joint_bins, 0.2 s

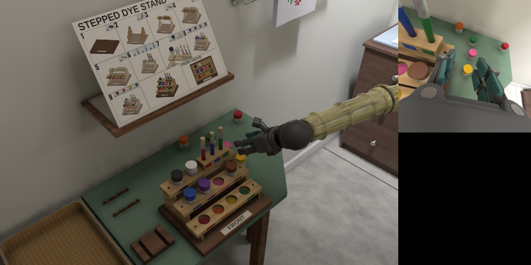R joints 149 63 52 129 -112 -78 -98, 682 -345 160, 74 -24 -63, -31 -95 0, 47. Torso joints 321. Base. Camera 315 522 976, 42 -65 -63, -86 -51 -4

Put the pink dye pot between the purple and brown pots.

121 137 120 125 103 139 125 108 128 128 128 128
